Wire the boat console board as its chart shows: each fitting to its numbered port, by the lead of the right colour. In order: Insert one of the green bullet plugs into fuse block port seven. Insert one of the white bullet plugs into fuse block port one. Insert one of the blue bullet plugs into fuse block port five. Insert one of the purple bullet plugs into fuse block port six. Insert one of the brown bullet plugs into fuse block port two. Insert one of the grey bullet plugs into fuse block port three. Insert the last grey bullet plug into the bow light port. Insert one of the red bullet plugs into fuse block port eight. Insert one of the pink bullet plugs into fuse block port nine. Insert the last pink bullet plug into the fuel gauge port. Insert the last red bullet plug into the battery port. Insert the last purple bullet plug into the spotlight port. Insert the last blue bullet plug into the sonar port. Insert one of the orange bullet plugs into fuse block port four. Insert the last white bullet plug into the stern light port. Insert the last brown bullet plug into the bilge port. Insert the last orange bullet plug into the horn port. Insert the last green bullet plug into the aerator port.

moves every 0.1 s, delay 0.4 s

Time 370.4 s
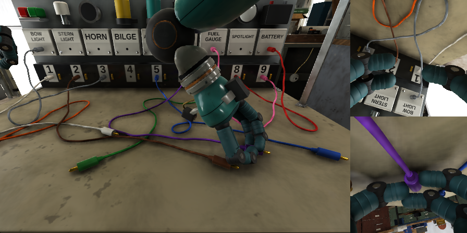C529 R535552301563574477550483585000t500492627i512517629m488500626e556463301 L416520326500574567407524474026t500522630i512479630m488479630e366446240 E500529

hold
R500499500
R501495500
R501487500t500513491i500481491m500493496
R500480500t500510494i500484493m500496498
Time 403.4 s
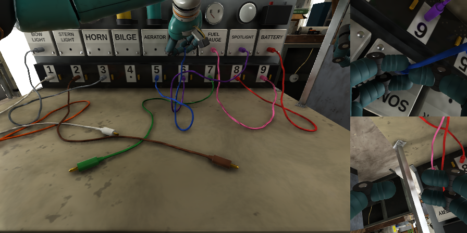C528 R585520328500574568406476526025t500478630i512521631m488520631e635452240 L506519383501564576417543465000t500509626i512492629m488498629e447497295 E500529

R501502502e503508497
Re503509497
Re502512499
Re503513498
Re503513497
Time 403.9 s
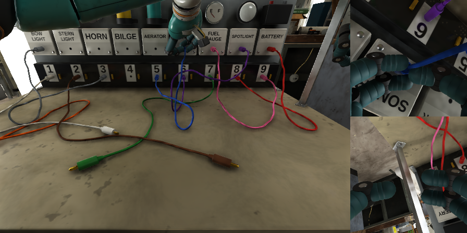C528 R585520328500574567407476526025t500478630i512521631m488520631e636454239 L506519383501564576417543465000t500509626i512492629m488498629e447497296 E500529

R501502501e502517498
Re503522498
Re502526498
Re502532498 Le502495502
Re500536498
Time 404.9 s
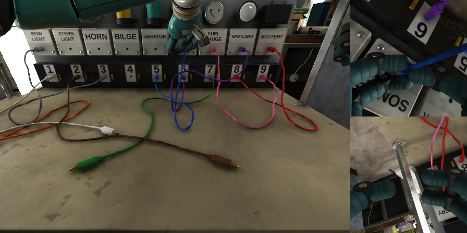C528 R585520328500574568406476526025t500478630i512521631m488520631e638475236 L506519383501565576417543465000t500509626i512492628m488497629e446496296 E500529

hold
hold
Li500499501
Lt500500502i500497501m500496501
Lt500507503i500492502m500489502
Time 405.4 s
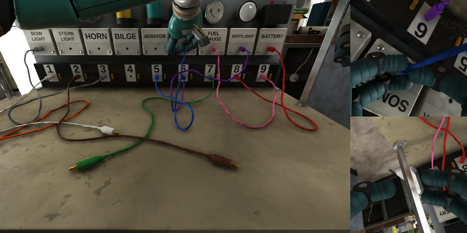C528 R585520328500574568406476526025t500478630i512521631m488520631e637490236 L506519383501564576417543465000t500509626i512492628m488497629e446496296 E500529

Lt500512503i500488502m500483502
Lt500512503i500487503
Li500484505m500482504
L499501503i500491503m500492502
Lt500501500i500498501m500493502
Lm500494502
Lm500493503
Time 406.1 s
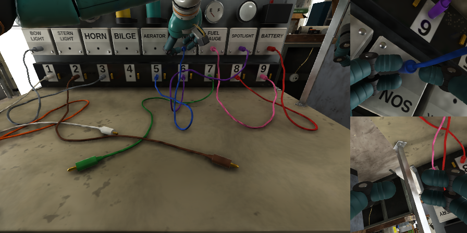C529 R585520328500574568406476526025t500478630i512521631m488520631e636490235 L506518385501564577417544465019t500520629i512483629m488485629e447496295 E500529

hold
Lm500493503
L500498501m500493503
L500492496m500492503
L500484490
L496476481m500499500
L489472474499500501500m500504499
L477480469498501501500m500505498
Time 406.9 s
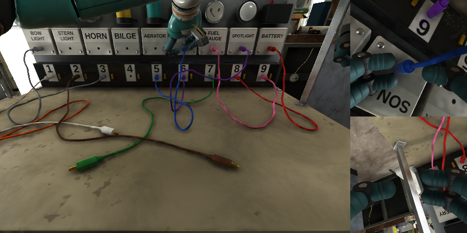C529 R585520328500574568406476526025t500478630i512521631m488520631e637490236 L506519385501564577417544465025t500522629i512479631m488480630e447496295 E500529

R500500500 L466491466497502502500
L459501465497502503500
L457505466497502503500
L456508469497502503500e454509485
L453509471497502503500
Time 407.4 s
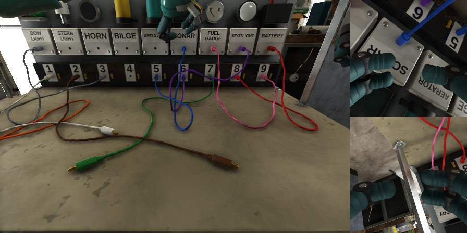C529 R585520328500574568406476526025t500478630i512521631m488520631e636490235 L501507373501565576417543465027t500522629i512479631m488477632e438496296 E500529

L451509474497502503500
L451509476497502503500
L451508478497502503500
L450508478497503503500
L450508478497503503500
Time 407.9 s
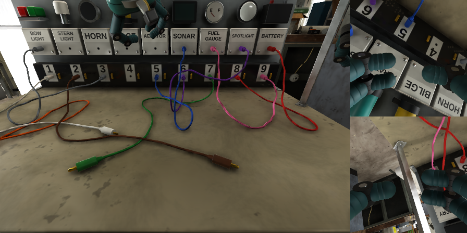C529 R585520328499574568406476526025t500478630i512521631m488520631e637490235 L477510356501568574413537467026t500522629i512479631m488479631e414502288 E500529

L450508478498502503500
L450508479498502503500
L451507479497502503500
L451507479498502503500
L452508480498502502500
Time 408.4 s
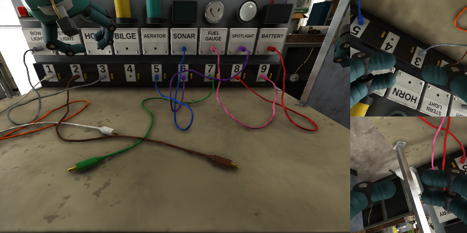C529 R585520328499574568406476526025t500478630i512521631m488520631e637490235 L451514343501571570410531470026t500522629i512479631m488479631e389502272 E500529

L460506482
L468504486499500501500
L481503492
L493501498500500501500
hold
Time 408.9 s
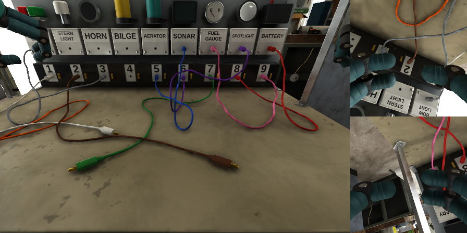C529 R585520328499574568406476526025t500478630i512521631m488520631e637490235 L424518332500574568407525473026t500522629i512479631m488479631e367493247 E500529

hold
B500501500
B500504500
B500509500
B500515500
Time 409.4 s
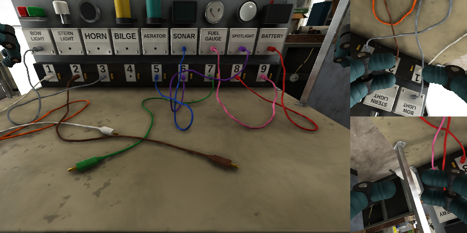C529 R585520328500574568406476526025t500478630i512521631m488520631e637490235 L415519328500574567407524473026t500522629i512479631m488479631e363488237 E500529

B500521500
B500526500
B500531500
B500533500
B500535500
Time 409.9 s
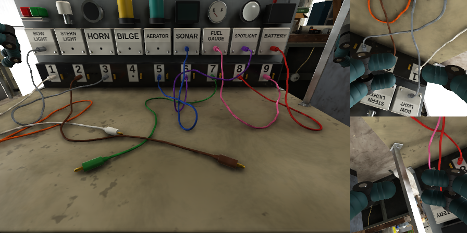C529 R585520328499574568406476526025t500478630i512521631m488520631e635490235 L415519328499574567407524473026t500522629i512479631m488479631e361488237 E500529

B500534500
B500533500
B499530501
B499526501
B500521500
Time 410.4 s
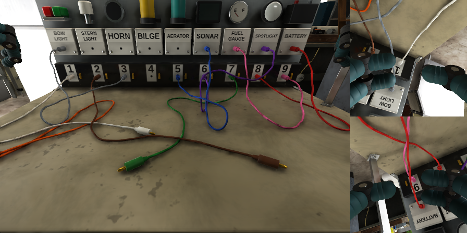C529 R585520328500574568406476526025t500478630i512521631m488520631e637490235 L415519328499574567407524473026t500522629i512479631m488479631e363488237 E500529

B500515500
L501500500 B500508500
hold
hold
hold
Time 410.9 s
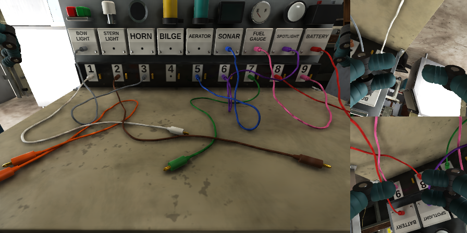C529 R585520328500574568406476526025t500478630i512521631m488520631e637490235 L415520328500574567407524473026t500522629i512479631m488479631e363488237 E500529

hold
hold
R490501498500499500500
R479502496500498500500
R469504494500494500500
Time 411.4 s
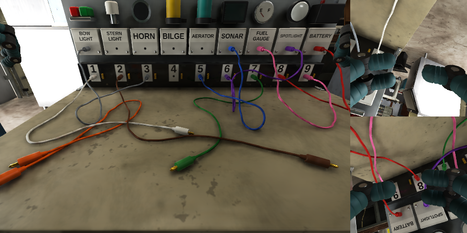C529 R585520328500574568406476526025t500478630i512521631m488520631e636490235 L415519328499574567407524473026t500522629i512479631m488479631e362488237 E500529

R462505492500489500500
R461504492500485499500
R463504493500482499500
R465504493500481499500
R465504493500481500500
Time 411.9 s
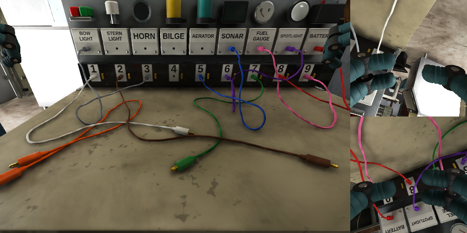C529 R577521326497574568405476522025t500478630i512521631m488520631e635492239 L415519328499574567407524473026t500522629i512479631m488479631e363488237 E500529

R464504493500481500500
R465504493500481500500
R465503493500481500500
R465503493500481500500
R465504494500482500500
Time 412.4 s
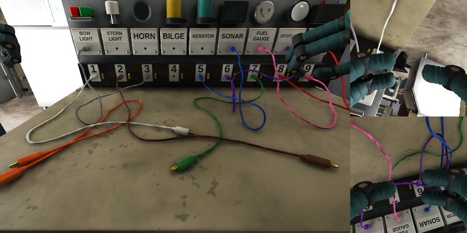C529 R557523322477574563403478491025t500478630i512521631m488520631e632496245 L415519328499574567407524473026t500522629i512479631m488479631e363488237 E500529

R466504494501482499500
R465504494501481499500e485511518
R464504493500481500500
R465504494500481500500
R465503494501481500500
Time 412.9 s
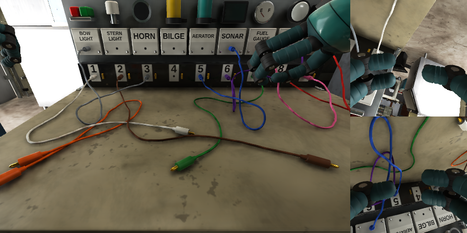C529 R539525318458574553411478461025t500478630i512521631m488520631e626500254 L415519328499574567407524473026t500522629i512479631m488479631e363488237 E500529

R465504494501482500500
R465504494500482500500
R465503493500481500500
R465503493501481500500
R464504494501482500500
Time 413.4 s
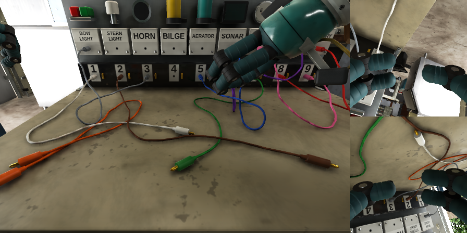C529 R518527314442574534432480429025t500478630i512521631m488520631e617504264 L415519328499574567407524473026t500522629i512479631m488479631e363488237 E500529

R464504494501482500500
R465503494501482500500
R464504494500481500500
R464504494500481499500
R464504494501482500500
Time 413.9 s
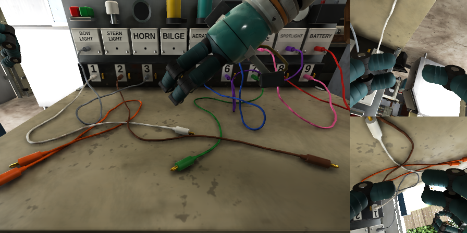C529 R498530310434574513460481410025t500478630i512521631m488520631e603507276 L415519328499574567407524473026t500522629i512479631m488479631e363488237 E500529

R464503493501482500500
R464504493501482500500
R464504494501482500500
R463504494501481500500
R462504493501481501500
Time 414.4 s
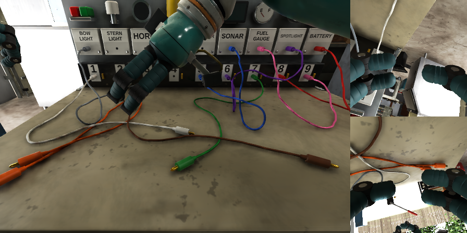C529 R479532306433574490494482402025t500478630i512521631m488520631e585507286 L415519328499574567407524473026t500522629i512479631m488479631e363488237 E500529

R460506493501483501500
R459510492501486500500
R462514492501490500500
R474519495
R488520498500499500500
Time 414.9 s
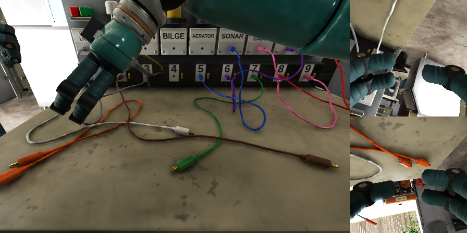C529 R459534302440574469528483406025t500478630i512521631m488520631e561505292 L415519328499574567407524473026t500522629i512479631m488479631e363488237 E500529

R497513500
hold
hold
hold
hold
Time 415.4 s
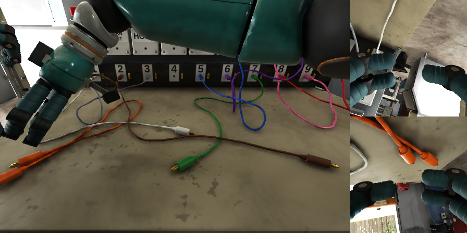C529 R443542299446574460543483411025t500478630i512521631m488520631e542504290 L415519328499574567407524473026t500522629i512479631m488479631e363488237 E500529

hold
R501500500
hold
R501500500
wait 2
R505506503500499500500
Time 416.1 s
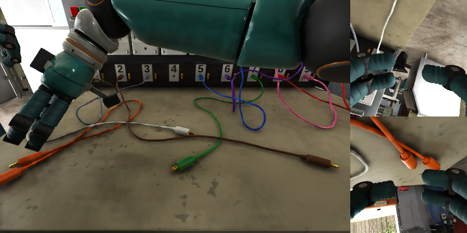C529 R443543299446574460543483411025t500478630i512521631m488520631e541505290 L415519328500574567407524473026t500522629i512479631m488479631e363488237 E500529

R509513505500498500500
R507517504
R502516501
R497511497
R493505494
R492501493
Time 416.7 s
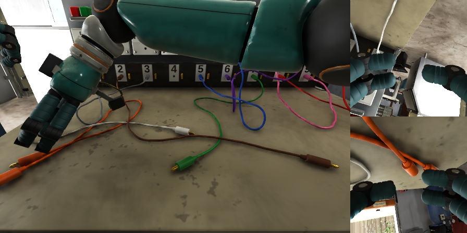C529 R445546300447574459544483412025t500478630i512521631m488520631e543506290 L415519328500574567407524473026t500522629i512479631m488479631e363488237 E500529

R493500494
R496500496
hold
hold
hold
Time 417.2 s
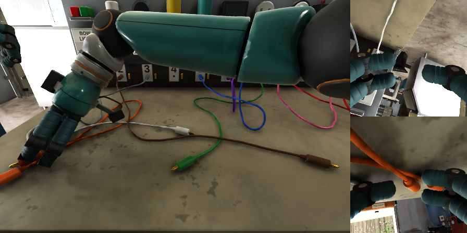C529 R444551298447574459545483412025t500478630i512521631m488520631e541508288 L415519328499574567407524473026t500522629i512479631m488479631e363488237 E500529

R497500498501499500500
R495500496501497500500
R496502497
R498505499
hold
hold
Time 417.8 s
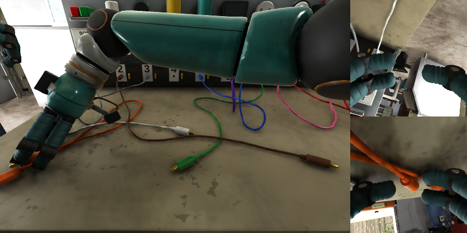C529 R442551297447574459545484412025t500478630i512521631m488520631e540508288 L415519328500574567407524473026t500522629i512479631m488479631e363488237 E500529

R500503501t500504499i500496500m500496500
Ri500495500m500495500
Rm500495500
Rt500503500m500495500
Rt500503500i500496500m500495500
Ri500496501m500495500
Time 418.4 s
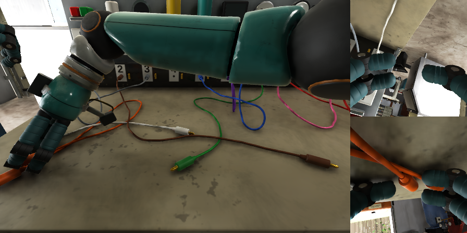C529 R441551296448574458547484413024t500479630i512521630m488520631e538508287 L415519328499574567407524473026t500522629i512479631m488479631e363488237 E500529

Rt500503500i500496501m500495500
Rt500503500i500496501m500495500
R500503501t500504500i500495500m500495500
Rt500499500i500495500m500495500
Ri500501500m500495500
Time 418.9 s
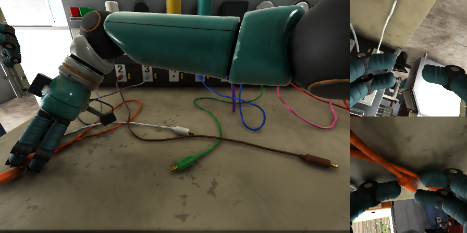C529 R441551296448574458547484413014t500484629i512518630m488512631e538508288 L415519328499574567407524473026t500522629i512479631m488479631e363488237 E500529

Ri500502500m500495499
Rm500495500
Rm500496501
Rt500501500i500500501m500501501
Rt500508496i500495498m500497498
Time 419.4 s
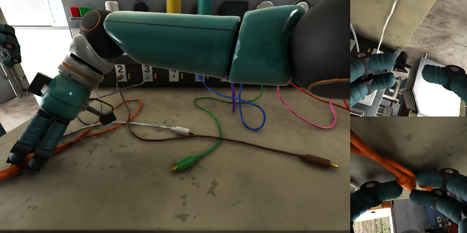C529 R441551296448574458547484413009t500484630i512515630m488507631e538508288 L415519328499574567407524473026t500522629i512479631m488479631e363488237 E500529

Rt500515491i500489495m500492494
Rt500518488i500485493m500488492
hold
Rt500513492i500485493
R501502501m500492496
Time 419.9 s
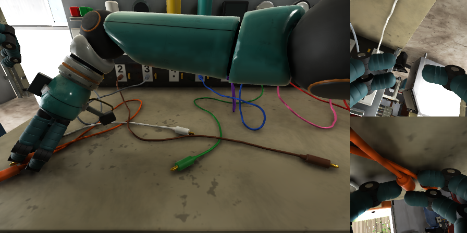C529 R441551296448574458547484413007t500485629i512516630m488502629e538508287 L415519328500574567407524473026t500522629i512479631m488479631e363488237 E500529

Rt500513492
Ri500484493
Rt500513491m500492495
R501501501m500491495
Rt500514491
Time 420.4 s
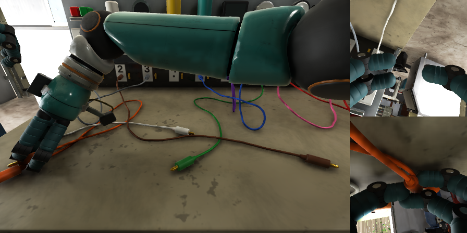C529 R441551296448574458547484413000t500492626i512515629m488497626e538508287 L415519328499574567407524473026t500522629i512479631m488479631e363488237 E500529

R500501501i500483492
R500498500
R500494500t500514490m500491494
R500486500t500513491i500484492m500492495
R500479500t500510494i500487494m500494497
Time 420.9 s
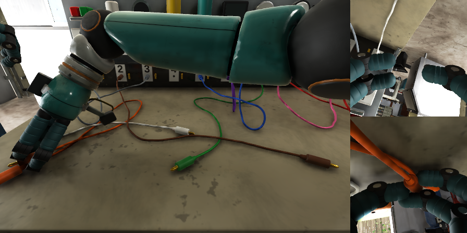C529 R441551296448574458547484413000t500492627i512515630m488496627e538508288 L415519328499574567407524473026t500522629i512479631m488479631e363488237 E500529

R500476500
R500477500e503488507
R500486500t500511493m500494496
hold
hold
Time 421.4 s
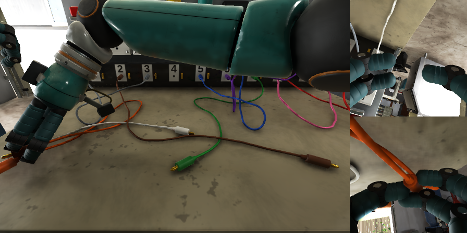C529 R441546296448574458547484413000t500492628i512515631m488496628e539506289 L415519328500574567407524473026t500522629i512479631m488479631e363488237 E500529

hold
hold
R500498500
R501486500498502502500
R501471501496504504500
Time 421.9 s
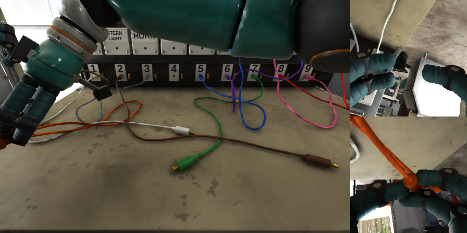C529 R441539296448574458547484413000t500492628i512515631m488496628e539503291 L415519328500574567407524473026t500522629i512479631m488479631e363488237 E500529

R503459502493506506500
R503451503492507508500t500508495i500489495m500497497
R504450504491508510500t500507496i500490496m500497498
R503451504490508512500e516500502
R504454504489508513500e515503501
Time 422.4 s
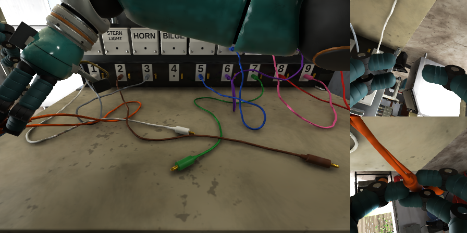C529 R441533297444572458545483412000t500492628i512515631m488496628e541502291 L415519328500574567407524473026t500522629i512479631m488479631e363488237 E500529

R504455503489508514500e513506499
R504456504490508515500t500508495i500490495m500496497
R504455504491507515500t500507495
R504456504492507514500t500508495
R504455504492508515500t500507495m500497498
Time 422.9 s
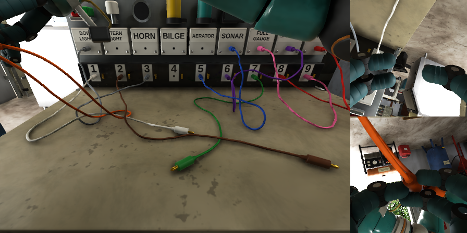C529 R443506298426552457535475410000t500492629i512515632m488497629e549501293 L415519328500574567407524473026t500522629i512479631m488479631e363488237 E500529

R504456504492508515500
R504456503493507515500
R503455503493507516500e501506497
R503456503494508516500
R504455504494508516500
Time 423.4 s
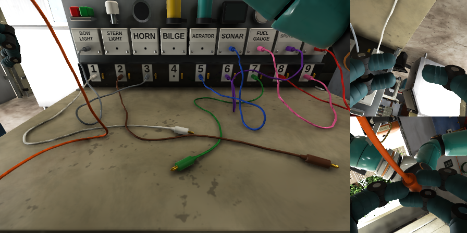C529 R444481301410523463530469410000t500491629i512514632m488497629e553505292 L415519328500574567407524473026t500522629i512479631m488479631e363488237 E500529

R503454503495508516500
R502451503497511513500
R503448503498514510500
R504446503498515507500
R503446502499516506500t500508495i500490495m500496497
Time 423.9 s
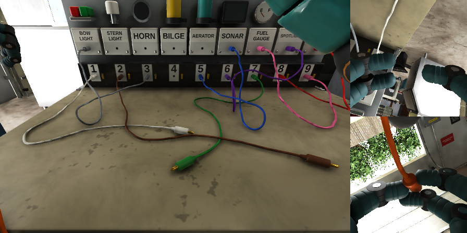C529 R446456303403492475526466410000t500491629i512514632m488497629e553508290 L415519328500574567407524473026t500522629i512479631m488479631e363488237 E500529

R503445502500517506500t500507495i500491495e487474509
R503445502500516506500t500508495i500490495e474479504
R503445503499517506500
R502445503500517506500m500496498
R502446503501517506500t500509494m500495497
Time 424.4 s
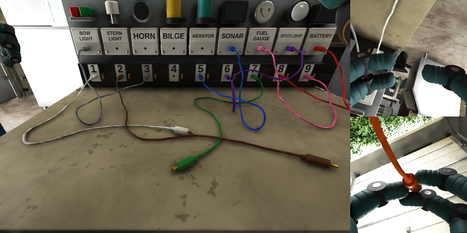C529 R447428305403474500509466406000t500491629i512514632m488497629e553497295 L415519328499574567407524473026t500522629i512479631m488479631e363488237 E500529

R502446503501517506500t500511493i500488494m500494496
R502448503501517505500t500512492i500486493m500493495e470464496
R502452502502515505500t500514490i500485492m500492494e474464494
R501460502502512504500t500515489i500484491m500491493e482469495
R501470502501509502500e489475496
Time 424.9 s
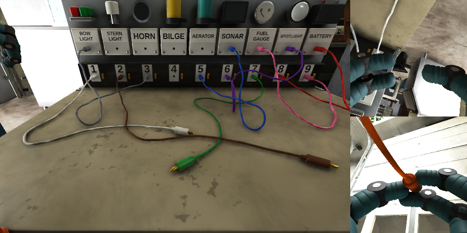C529 R449397307411463528484467407000t500491629i512514632m488497629e538483297 L415520328499574567407524473026t500522629i512479631m488479631e363488237 E500529

R501484502500505501500t500513491i500485492m500493495
Rt500509494i500488494m500496497
Rt500507496i500490496m500498499
hold
Rm500497498
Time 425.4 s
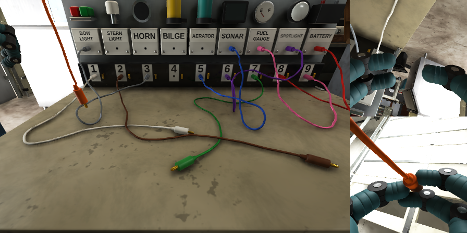C529 R450373309424456548464467413000t500492629i512514631m488496628e527465295 L415520328500574567407524473026t500522629i512479631m488479631e363488237 E500529

hold
hold
hold
hold
hold
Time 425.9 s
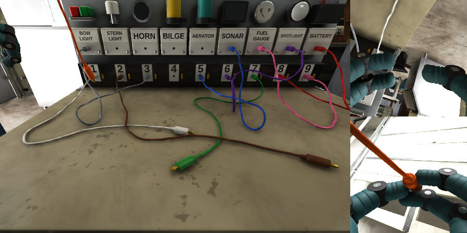C529 R451372309425456549463467413000t500492629i512514632m488497629e526464294 L415519328500574567407524473026t500522629i512479631m488479631e363488237 E500529

hold
hold
hold
hold
hold
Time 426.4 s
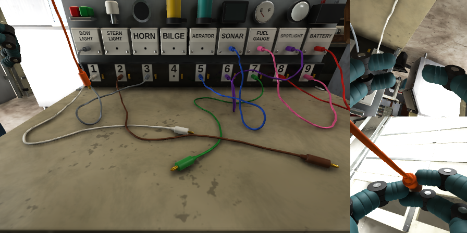C529 R451372309425456549463467413000t500492629i512514632m488497629e526464294 L415519328500574567407524473026t500522629i512479631m488479631e363488237 E500529

hold
hold
hold
hold
hold
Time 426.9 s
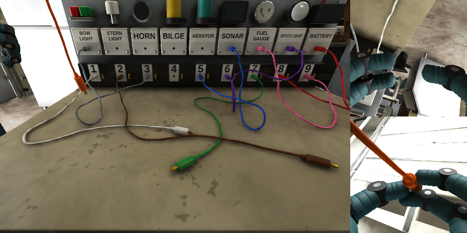C529 R451372309425456549463467413000t500492629i512514632m488497629e526464294 L415519328500574567407524473026t500522629i512479631m488479631e363488237 E500529

hold
hold
hold
hold
hold
